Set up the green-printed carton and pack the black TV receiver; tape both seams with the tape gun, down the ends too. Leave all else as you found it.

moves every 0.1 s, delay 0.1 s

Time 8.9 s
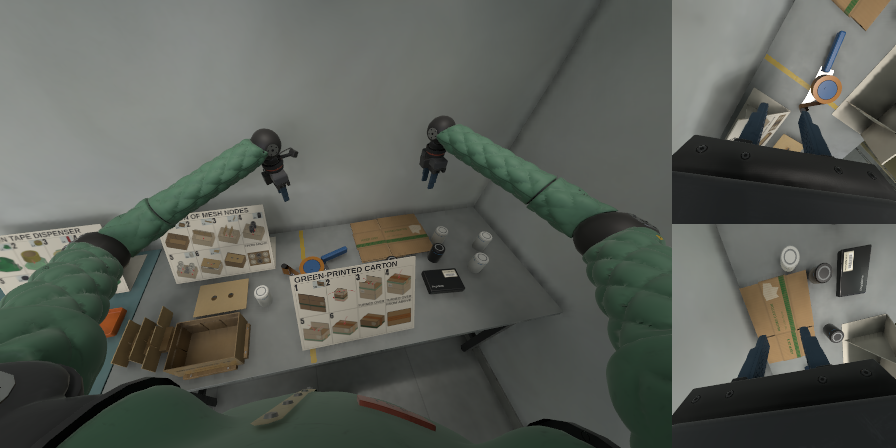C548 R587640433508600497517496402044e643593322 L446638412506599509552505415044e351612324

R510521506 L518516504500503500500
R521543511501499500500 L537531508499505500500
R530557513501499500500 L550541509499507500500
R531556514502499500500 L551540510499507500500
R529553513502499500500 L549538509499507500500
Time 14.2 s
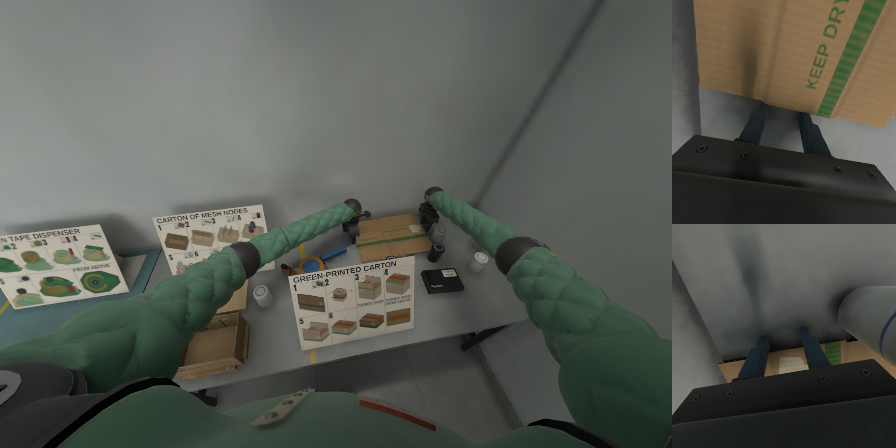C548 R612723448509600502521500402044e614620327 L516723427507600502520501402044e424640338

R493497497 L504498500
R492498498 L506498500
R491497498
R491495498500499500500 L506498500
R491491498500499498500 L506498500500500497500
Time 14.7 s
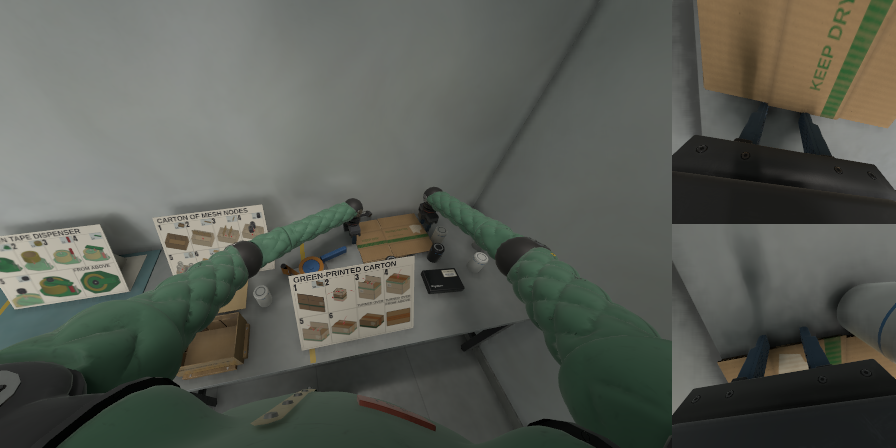C548 R612723447510599503520501402044e615620327 L516723427505600501520500402044e425639339

R491487498501499497500
R491481499501499495500 L505497499501499495500
R489472498502499493500 L504493499502500492500
R486462497502499490500 L503489499503500487500
R481458496502499490500 L505485499504500481500
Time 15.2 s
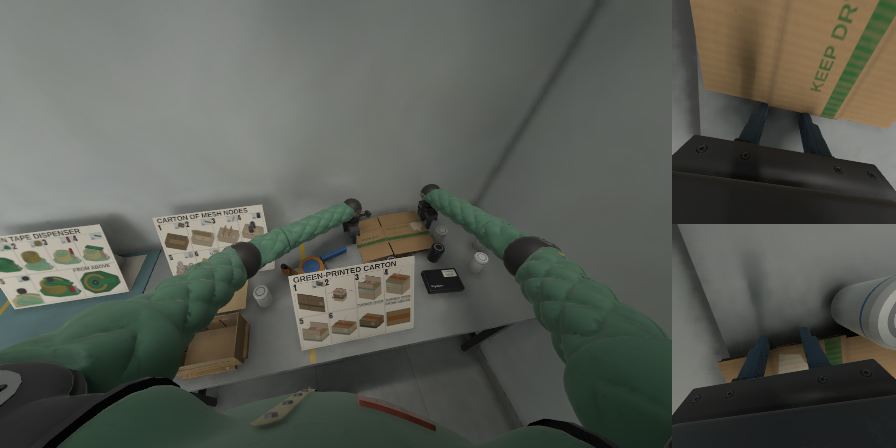C548 R611714447521598505520501402044e622616324 L516722427511599502520500402044e420641336

R476459495502499492500 L506484499505500477500
R472464494501499494500e495490510 L508483501505500475500
R470471493501500495500e492492511 L510482501505500475500
R466477493501500496500 L511479501504500482500
R463483492500499497500 L512475501503500489500
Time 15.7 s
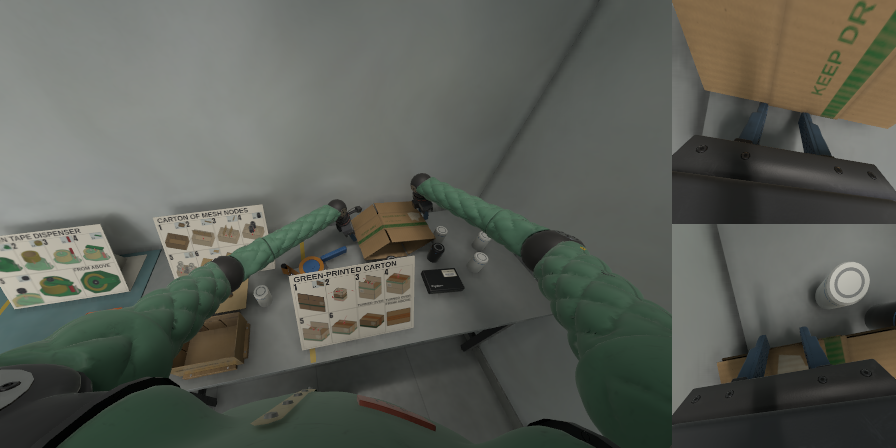C548 R601695446535593508520501402044e627610326 L519715428546588510521500402044e409648328

R464491492499499502500 L516469502502500494500
R466498492499500507500 L519466503
R468505493497500514500 L523463504
R472507493496500519500 L525463504
R475504493495500523500 L525464504e519486517
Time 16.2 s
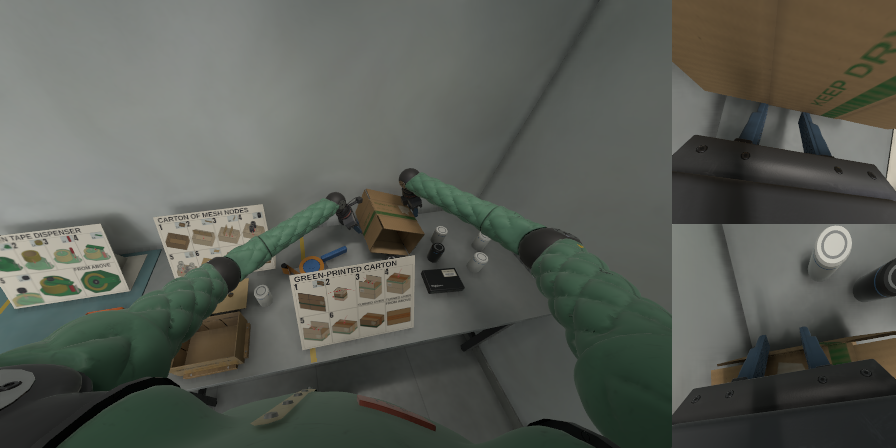C548 R586691443525597505521500402044e625613326 L526700430551585511521500402044e411645331

R477501492496500523500 L523467502
R484501494498500515500 L516479500
L507490499
R497499498500499501500
R499497500500499499500 L498500500
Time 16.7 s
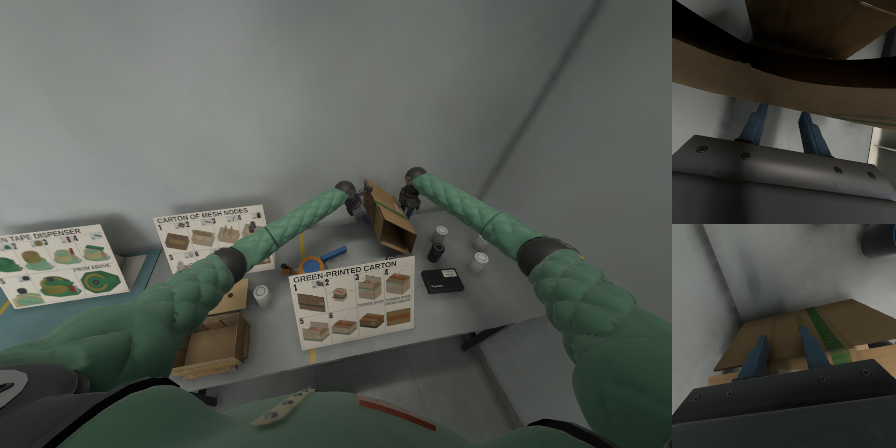C548 R578693440500600501521501402044e625616323 L533690430552585511521500402044e413642335

R504497501502500492500 L490509498
R509497501504500484500 L482520495
R510495501505500479500 L478528494
R509494501505500478500 L478532494
R507495501504500483500 L479535496
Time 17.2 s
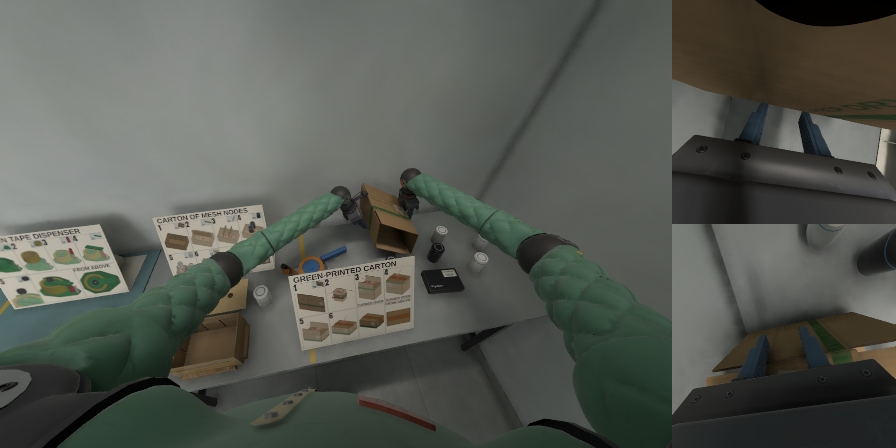C548 R581692441522597506521501402044e624613326 L526699429552585511521500402044e409646330

R505496500502500488500 L482537496500500501500
R503497500 L485535496499500504500
R502499499 L487531496498500508500
R507500500 L485527496498500509500
R512500501 L485521495498500510500
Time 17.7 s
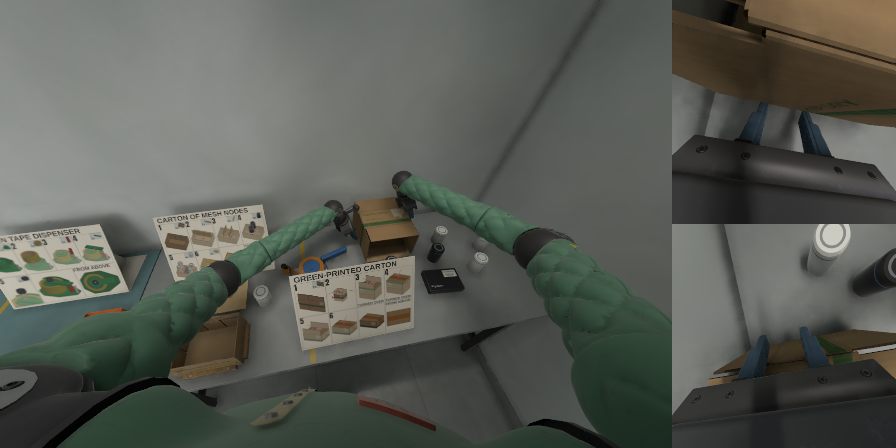C548 R584692441536593508522500402044e623612327 L518717427546588509520500402044e410648327

R520502503e494498505 L487513497497499514500
R526503505e495497505 L493501498497500517500
R529497505 L491484498498500513500
R526490504 L487473496
R515488502 L488477497
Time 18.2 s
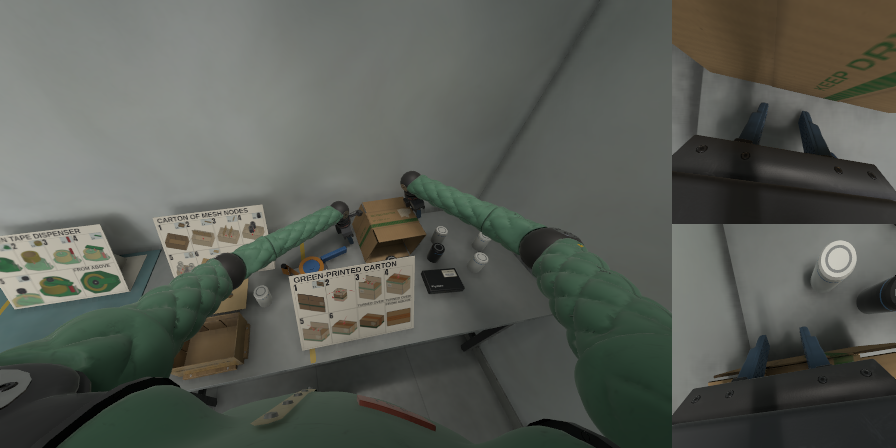C548 R596693444536593508521500402044e627610325 L512719426525597506521501402044e410644332

hold
R499497499
hold
R500499500 L500498500
hold
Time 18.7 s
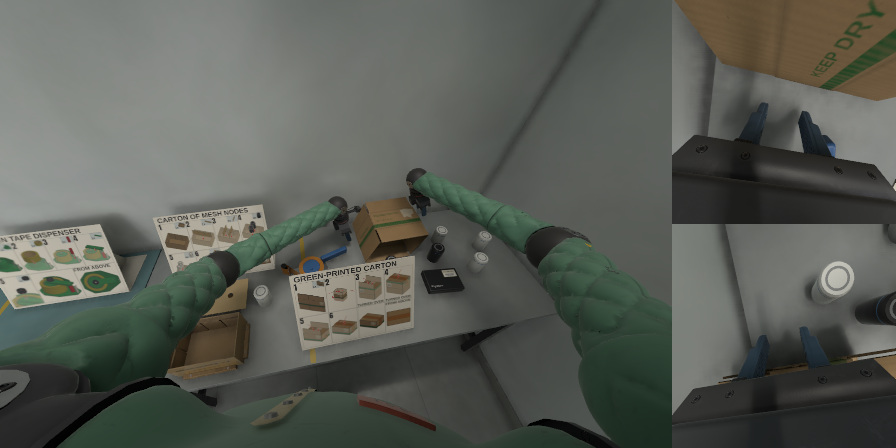C548 R599691445536593508521500402044e628609326 L511715426525597506521500402044e409643332

L500498499
L500498499
hold
hold
hold
R499484499 L499484499
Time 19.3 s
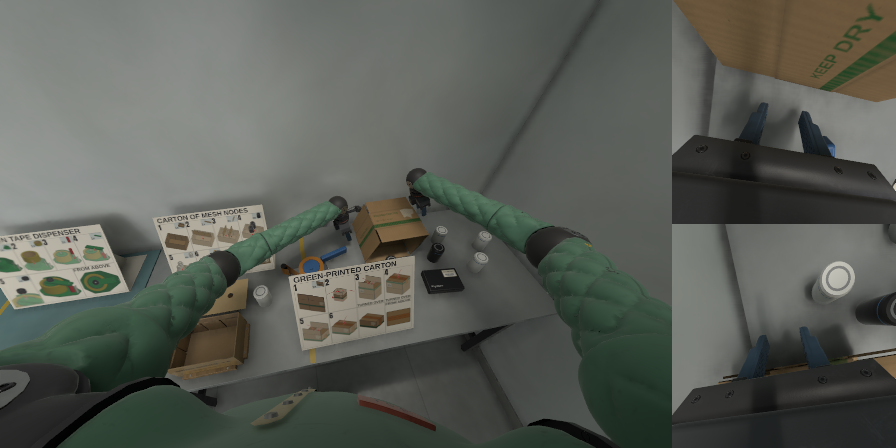C548 R599691445536593508521500402044e628609326 L511715426525597506521500402044e409643332

R499471499 L499472499e500490510
R499474499 L499475499
hold
hold
hold
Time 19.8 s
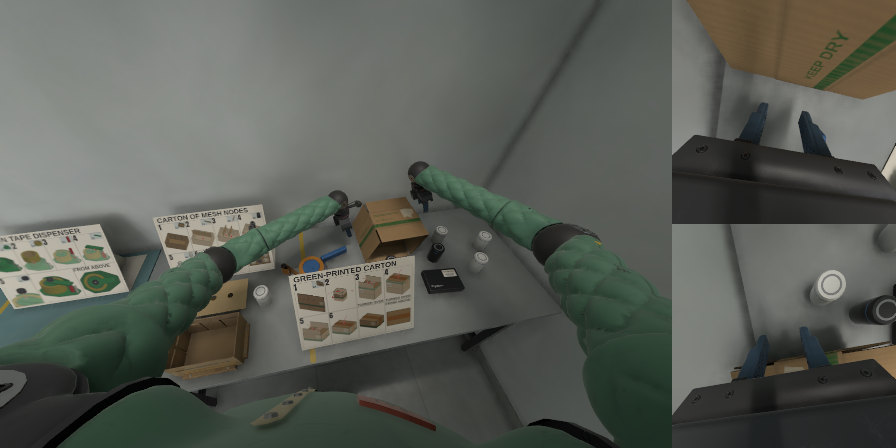C548 R599683445536593508521500402044e630606326 L511707426525597506521501402044e406640334

hold
L499498499
hold
hold
hold
hold
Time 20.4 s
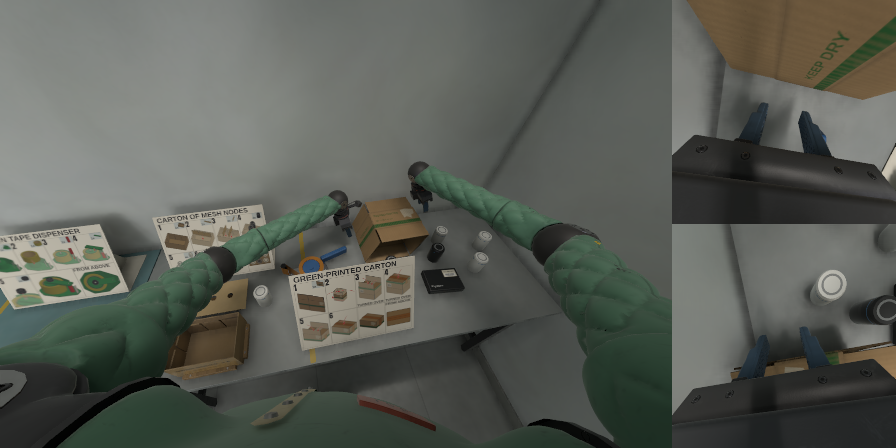C548 R599683445536593508521500402044e630606325 L511707426525597506521500402044e406640334

Re490496509 L499499499
Re492486513
Re493479515
Re493478515
Re492479515
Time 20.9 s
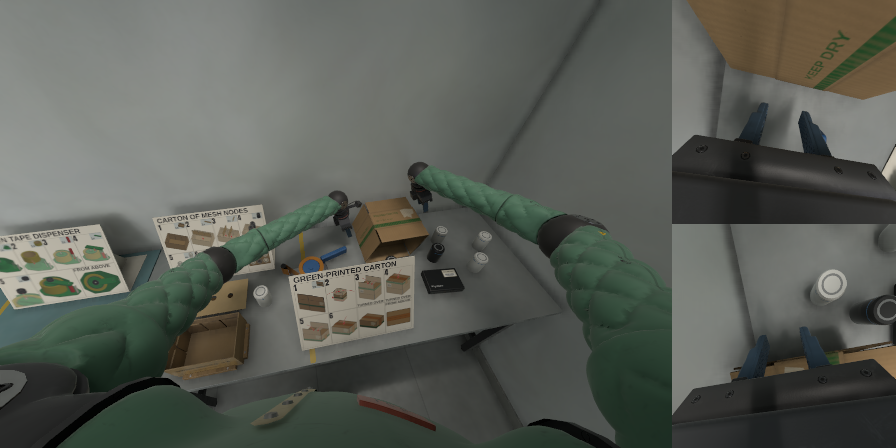C548 R599684445536593508521500402044e632598328 L511708426525597506521500402044e406640334

Re490479516
Re489482515
hold
hold
hold
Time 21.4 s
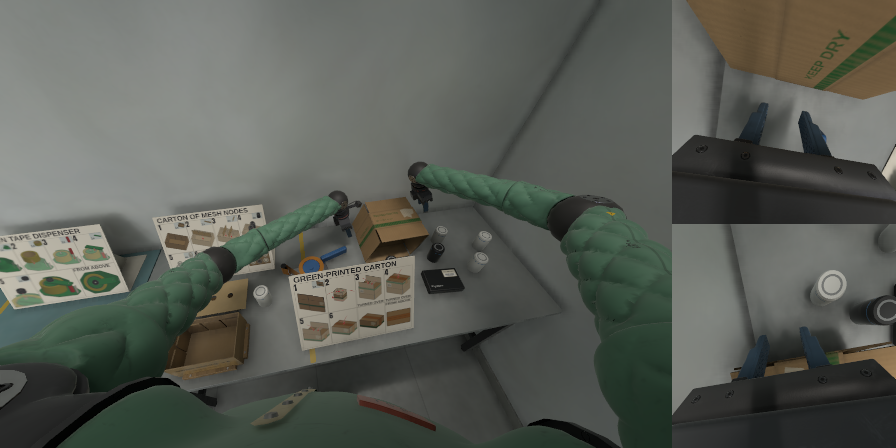C548 R599683445536593508521500402044e632589331 L511707426525597506521500402044e406640334

R503497495501510508540 L498489494505511504540
R507496491501519517540 L497481490510521509540
R511496489500524521540 L497475488513526511540
R509496489500524521539 L498476488513527512540
R508496490500524521500e506512490 L497476488513527512537
